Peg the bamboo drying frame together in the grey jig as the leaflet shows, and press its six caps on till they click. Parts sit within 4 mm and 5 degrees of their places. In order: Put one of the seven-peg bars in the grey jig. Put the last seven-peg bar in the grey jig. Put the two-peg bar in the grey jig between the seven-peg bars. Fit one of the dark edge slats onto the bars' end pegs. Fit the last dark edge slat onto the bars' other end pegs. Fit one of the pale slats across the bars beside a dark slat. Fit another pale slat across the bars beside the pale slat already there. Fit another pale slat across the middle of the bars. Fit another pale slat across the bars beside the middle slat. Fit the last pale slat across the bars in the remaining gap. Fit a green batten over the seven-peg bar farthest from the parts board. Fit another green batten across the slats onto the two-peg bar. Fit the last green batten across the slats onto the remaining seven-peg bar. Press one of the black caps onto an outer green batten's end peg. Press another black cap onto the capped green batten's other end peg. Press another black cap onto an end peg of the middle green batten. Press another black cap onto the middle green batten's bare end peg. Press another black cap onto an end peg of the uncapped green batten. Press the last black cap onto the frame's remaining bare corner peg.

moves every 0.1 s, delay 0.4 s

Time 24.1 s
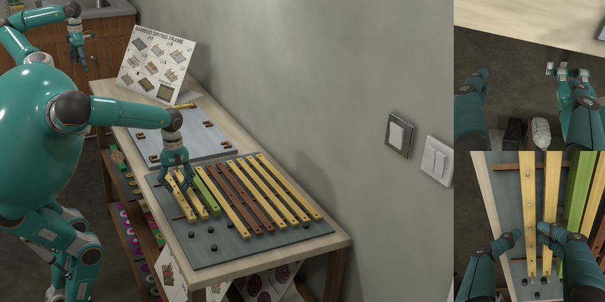C529 R460731594503600501593496537025t500478645i512520647m488521646e400644554 L341696786500600500551500414126t500575645i512426647m488426647e269658783

R500502500
R501504500
R501507500
R499508499
R496505498
R494502498
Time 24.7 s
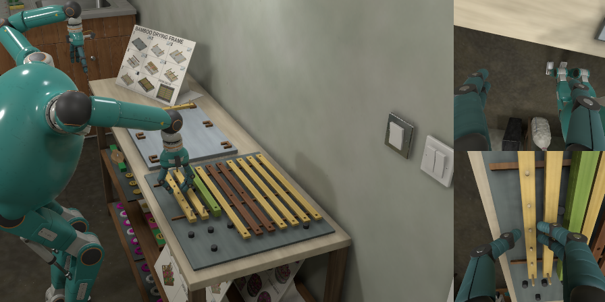C529 R460731594504600501593496538025t500478645i512520647m488521646e401644555 L341696786500600500551500414126t500575645i512426647m488426647e269658783

R496504499
R500506500
R501505500
hold
R500500500
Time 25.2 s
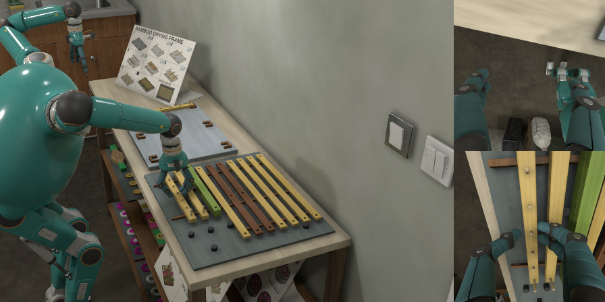C529 R458735594504600501593496538025t500478645i512521647m488521646e400643555 L341696786500600500551500414126t500575645i512426647m488426647e269658783

hold
Rt500504500i500496500m500497500
Ri500495500m500496500
Rt500504500m500496500
Rt500499500i500498500m500496500
Rt500506498i500496499m500497499
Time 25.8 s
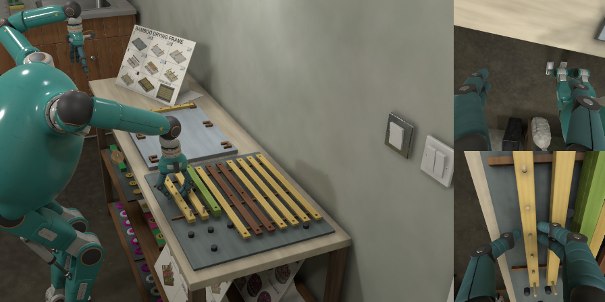C529 R458736594503600501593496538025t500478645i512520646m488520646e401644555 L341696786500600500551500414126t500575645i512426647m488426647e269658783

Rt500517493i500488495m500489496
Rt500526487i500481491m500482492
Rt500527486i500479490m500480491
R500499500i500479491m500479491
R500494500e496502498
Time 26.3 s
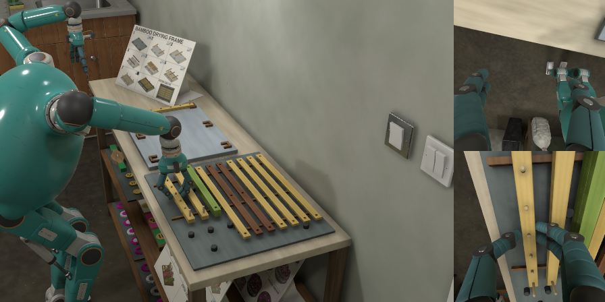C529 R458736594503600501593496538018t500482645i512516647m488517646e401644555 L341696786500600500551500414126t500575645i512426647m488426647e269658783

R500487500e493501498
R500476501e490499498
R500467503499499500500e490498498
R501468511499493500500
R502476520500487500500
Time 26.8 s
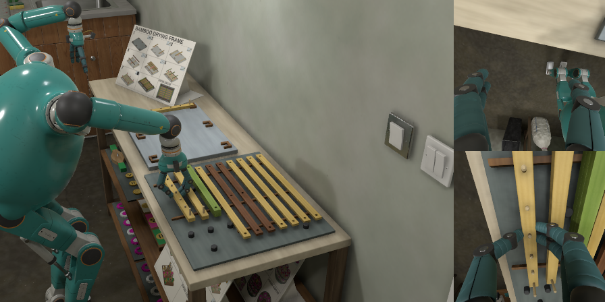C529 R458733594504600501593496538016t500483644i512516646m488517646e400644554 L341696786500600500551500414126t500575645i512426647m488426647e269658783

R503484527500483500500
R503491530500481500500
R503496532500480500500
R504498533500481500500
R504500534500481500500
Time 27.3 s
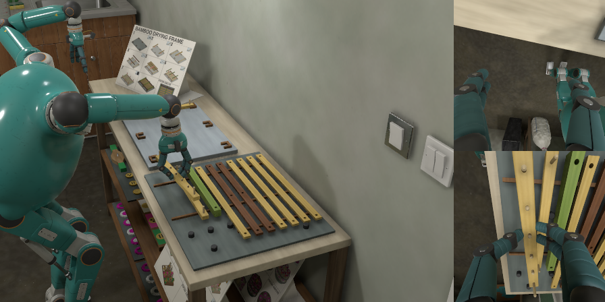C529 R459719603504600501583496555016t500483644i512516646m488517646e400645554 L341696786500600500551500414126t500575645i512426647m488426647e269658784

R504500533500481500500
R504500533500481500500
R504500533500481500500
R504500533500481501500
R504500533500481500500
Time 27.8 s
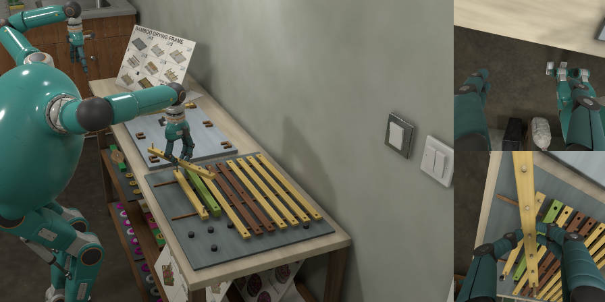C529 R461718621503600502558497582016t500483644i512516646m488517646e416650558 L341696786500600500551500414126t500575645i512426647m488426647e269658784

R504500533500480500500
R503500533500480500500
R504500533500481500500
R504500533500481500500e526513526
R504500533501481500500e523509528
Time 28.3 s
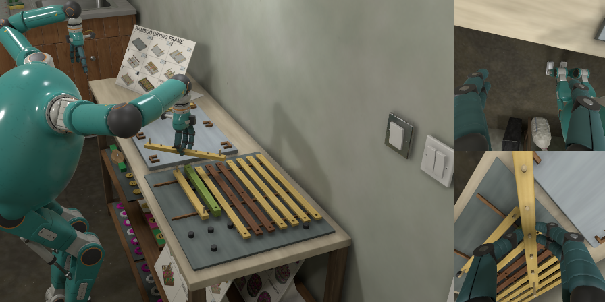C529 R464718640501600503524497597016t500483644i512516646m488517646e434659567 L341696786500600500551500414126t500575645i512426647m488426647e269658784

R503501533501481500500
R503506531500481500500
R504512529500481500500
R503520522500482500500
R501526514500484499500
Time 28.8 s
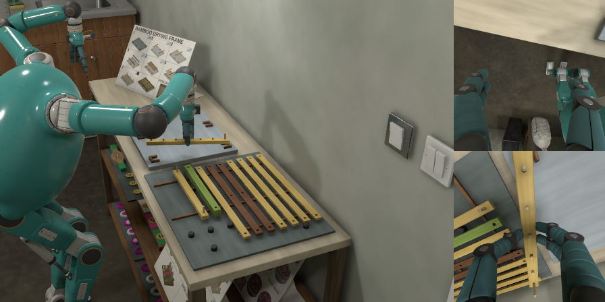C529 R465719658499600503489497599016t500483644i512516646m488517646e447666582 L341696786500600500551500414126t500575645i512426647m488426647e269658784

R500523506500490499500
R500516502
R500507500
R500502500
hold
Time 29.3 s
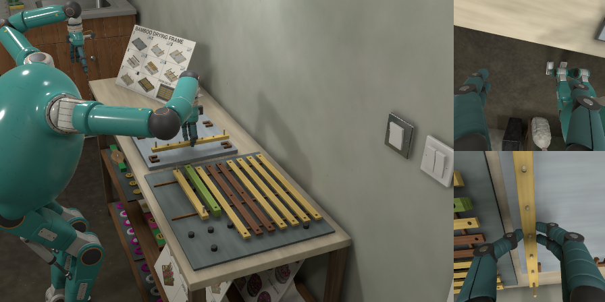C529 R466730666499600502463497593016t500483644i512516646m488517646e453673591 L341696786500600500551500414126t500575645i512426647m488426647e269658784

R500500500
R500500500500501501500
R499501500501501502500
R498502500501501503500
R498506500
R499510500
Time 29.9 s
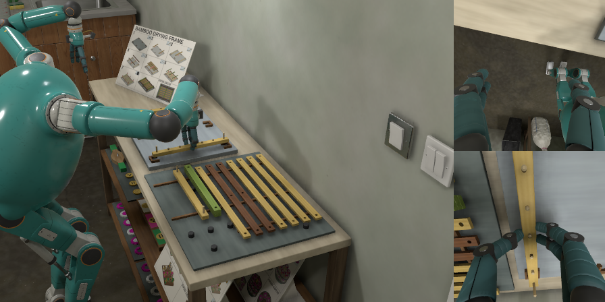C529 R466731666498600503463497593016t500483644i512516646m488517646e453674591 L341696786500600500551500414126t500575645i512426647m488426647e269658783

R500508500
R501504501
R502503501500500499500
R501504500501500498500
hold
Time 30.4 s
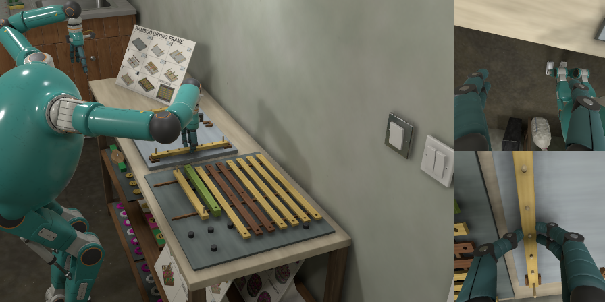C529 R466734666496600503464495593016t500483644i512516646m488517646e453676591 L341696786500600500551500414126t500575645i512426647m488426647e269658783

Rt500525488
hold
hold
Rt500513495i500489496m500489496
Rt500500499i500499500m500499500
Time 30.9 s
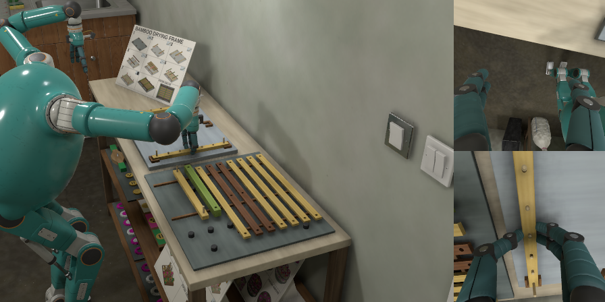C529 R466736666497600504464495593016t500483644i512516646m488517646e453676590 L341696786500600500551500414126t500575645i512426647m488426647e269658783

Rt500499500i500501500m500501500
R500501500t500498500i500503500m500503500
Rt500498500
hold
hold
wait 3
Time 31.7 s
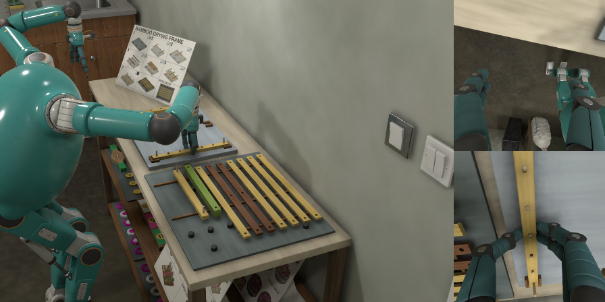C529 R466736666498600504464495593022t500481644i512519646m488520646e453676590 L341696786500600500551500414126t500575645i512426647m488426647e269658783

R500495500i500499500m500499500
R500488499500501500500
R500478496501503499500t500500501i500501500
R500472492501507499500t500500501i500501500m500501500
R500475483502512499500t500499501
R501482474503516499500
R501489469503519499500
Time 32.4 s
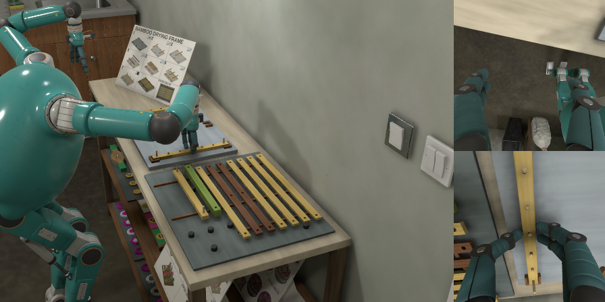C529 R466732666498600504465495594022t500480644i512519646m488519646e453674589 L341696786500600500551500414126t500575645i512426647m488426647e269658783

R501494468503519499500
R501498467503519499500
R500499466503519499500
R500500467503519498500
R501500467503519498500
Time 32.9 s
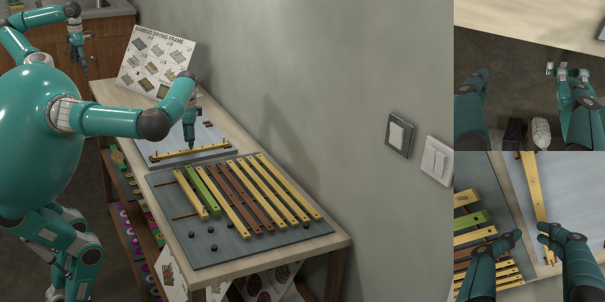C529 R467722654502600509492491599024t500479645i512520646m488520646e443665575 L341696786500600500551500414126t500575645i512426647m488426647e269658783

R501500467504518499500
R501500467504518499500
R500500467503519499500e466483486
R500500467503519499500e467486488
R501499467503519498500
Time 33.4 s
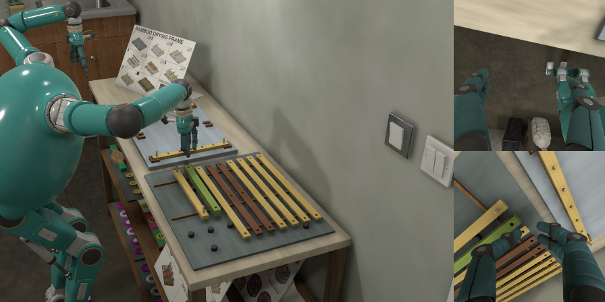C529 R467721636509599513526485595024t500479645i512520646m488520646e424654562 L341696786500600500551500414126t500575645i512426647m488426647e269658783

R501500467503519498500
R501500467503519499500
R501500467503518499500
R501501467503518498500
R501504468504519498500
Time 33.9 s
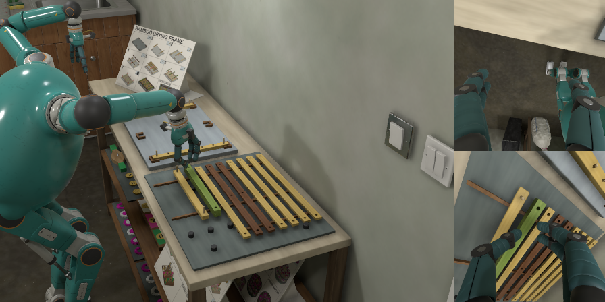C529 R468721616518597515560477577024t500479645i512520646m488520646e406645556 L341696786500600500551500414126t500575645i512426647m488426647e269658783

R501512472504519499500
R501519478503518499500
R501519488502514499500
R500514495501509499500e503500500
R500508499
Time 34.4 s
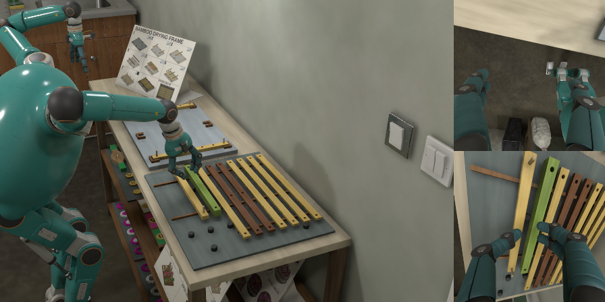C529 R468722600526596514580471553024t500479645i512520646m488520646e393640555 L341696786500600500551500414126t500575645i512426647m488426647e269658783

R500502500500501500500
hold
hold
R501505500
R501510501
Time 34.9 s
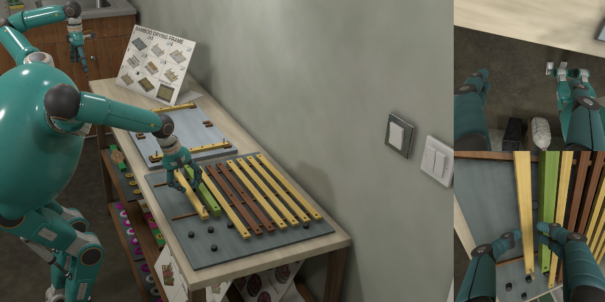C529 R469730595529595511588469537024t500479645i512520646m488520646e394640555 L341696786500600500551500414126t500575645i512426647m488426647e269658783

R501513500
R500513500
R500508500
R499503500
R497500498
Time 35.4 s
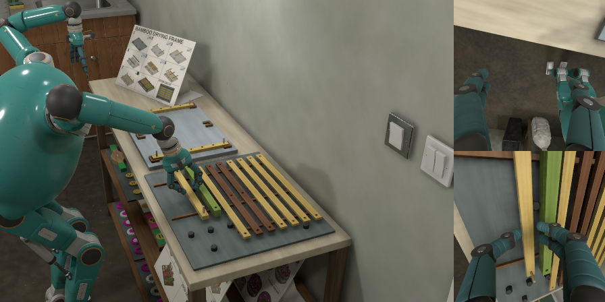C529 R469733595529595511588469536024t500479645i512520646m488520646e396640555 L341696786500600500551500414126t500575645i512426647m488426647e269658783

R494500497
R493500497
R493500498500500501500
R498499499497501507500
R503498500494500513500
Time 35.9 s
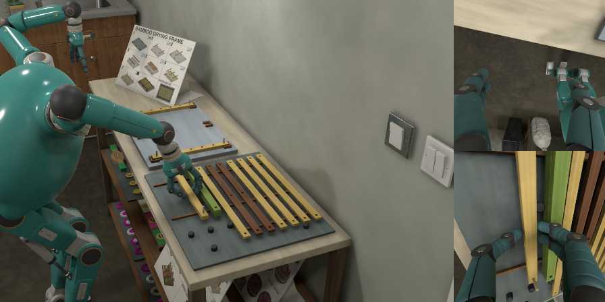C529 R468735594529595511588469536024t500479645i512520646m488520646e396640556 L341696786500600500551500414126t500575645i512426647m488426647e269658783

R505500502493500517500
R503503502494500516500
R501503501496500510500
hold
hold
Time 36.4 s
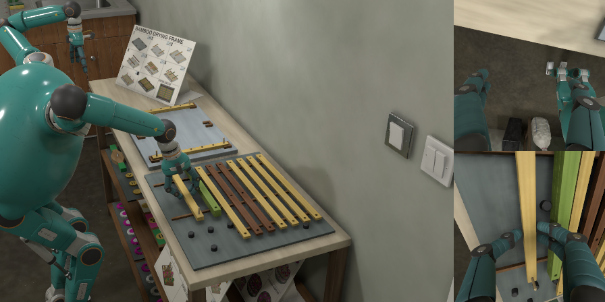C529 R467735594513599504592486537024t500479645i512520646m488520646e403642556 L341696786500600500551500414126t500575645i512426647m488426647e269658783

hold
Rt500504500i500496500m500497500
Rt500505500m500496500
Rt500505500i500495500
Rt500499500i500501500m500496500
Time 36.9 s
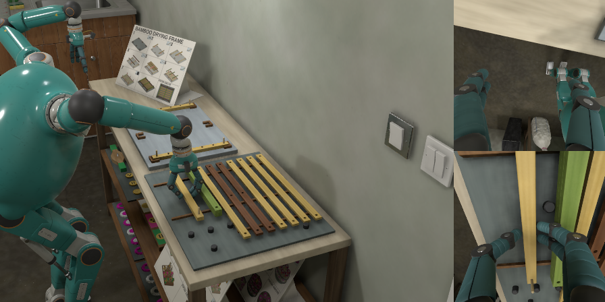C529 R467736594504600501593496538024t500479646i512520646m488520646e408644557 L341696786500600500551500414126t500575645i512426647m488426647e269658783

Rt500506498i500495499m500496499
Rt500517493i500487495m500489496
Rt500527486i500480491m500482492
Rt500528485i500478490m500480491
R500499500m500479491
R500495500
R500488500
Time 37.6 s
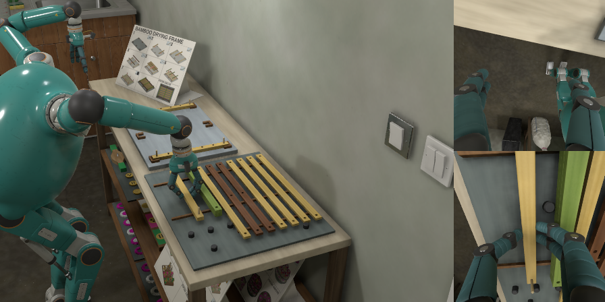C529 R467736594504600501593496538017t500483645i512517646m488517646e408644557 L341696786500600500551500414126t500575645i512426647m488426647e269658783

R500478501
R499469504500499500500
R497467516500493500500e496502498
R495470530500488501500
R494481541499484501500
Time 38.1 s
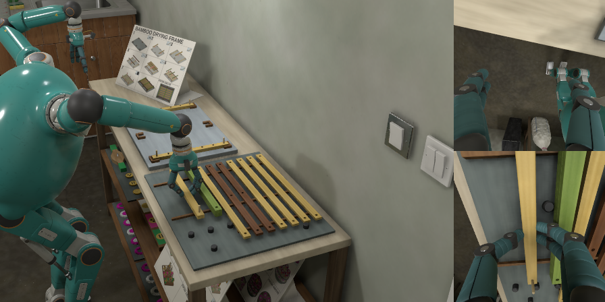C529 R467732594504600501593496538016t500484645i512517646m488517646e406643557 L341696786500600500551500414126t500575645i512426647m488426647e269658783

R494492546500482500500
R493498548500482500500
R493500549500482500500
R493501549500482500500
R493500549500482500500
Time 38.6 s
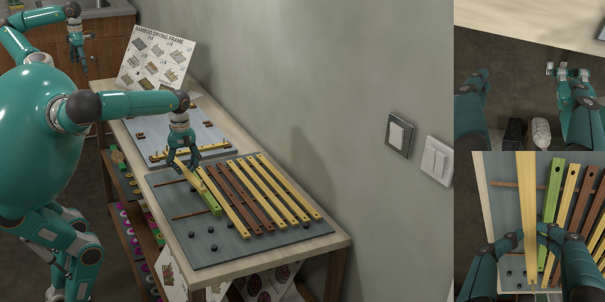C529 R465718609504600501584496555016t500484645i512517646m488517646e411646558 L341696786500600500551500414126t500575645i512426647m488426647e269658783

R493500549500482501500
R493500549501482501500
R494500549501482500500e540526536
R494500549500482500500
R493500549500482500500
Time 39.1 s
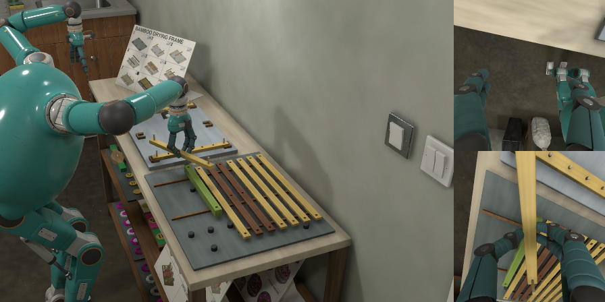C529 R460718638502600502558497582016t500484645i512517646m488517646e433659567 L341696786500600500551500414126t500575645i512426647m488426647e269658783

R493500549500482500500
R493500549501482500500
R493500549501482500500
R493500549500482500500
R493500549500482500500e511505551
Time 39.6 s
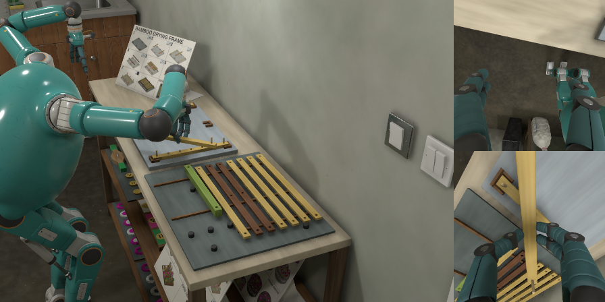C529 R457718665501600503527497596016t500484645i512517646m488517646e453672590 L341696786500600500551500414126t500575645i512426647m488426647e269658784

R493500549501482500500
R493500549501482500500
R494505548501482499500
R494511545500482499500
R495520532500485500500
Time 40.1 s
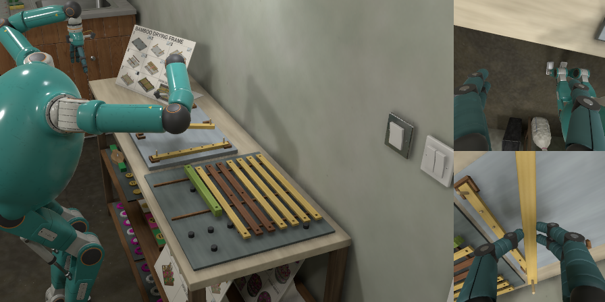C529 R453719690499600503496497600016t500484645i512517646m488517646e460677618 L341696786499600500551500414126t500575645i512426647m488426647e269658784

R498527518501488500500
R500524507
R500516502501498500500t500526487i500478490m500478490
hold
R499502500
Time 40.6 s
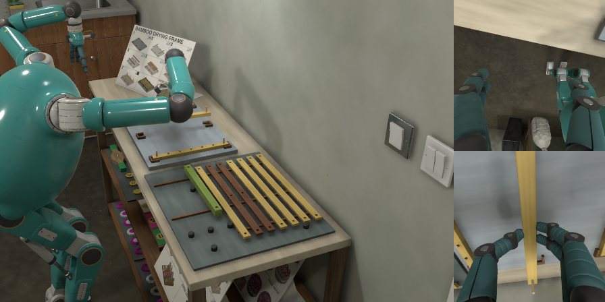C529 R450725711498600503466497594016t500484645i512517646m488517646e459683637 L341696786500600500551500414126t500575645i512426647m488426647e269658784

R500500500
hold
hold
R500500499500500502500
R499502499500500504500
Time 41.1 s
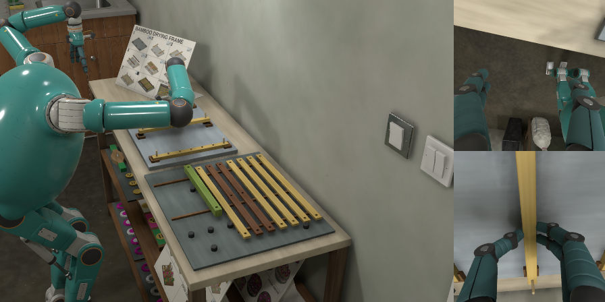C529 R450731713498600504462496592016t500484645i512517646m488517646e459685637 L341696786500600500551500414126t500575645i512426647m488426647e269658784

R500507499
R500510500
R500508501
R501503501
R501503500501500499500
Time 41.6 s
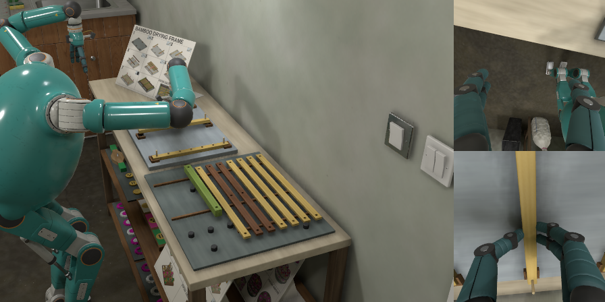C529 R450733712494600504462494592016t500484645i512517646m488517646e459687637 L341696786500600500551500414126t500575645i512426647m488426647e269658783

R500504500501500498500
hold
R501501500500500499500
hold
hold
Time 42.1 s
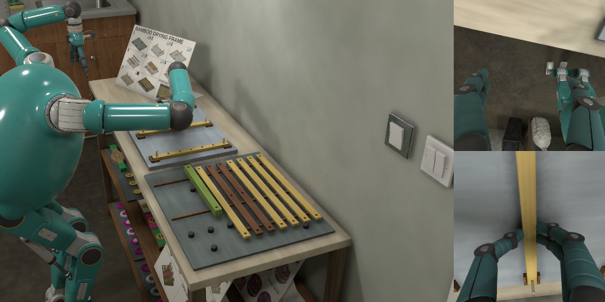C529 R450736712496600505462494592016t500484645i512517646m488517646e459688636 L341696786500600500551500414126t500575645i512426647m488426647e269658783

Rt500513495i500488496m500488496
Rt500499500i500499500m500499500
Rt500498500i500501500m500501500
Rt500498500i500503500m500503500
Rt500498500m500503500
R500501500t500498500i500502500
Rt500497500
hold
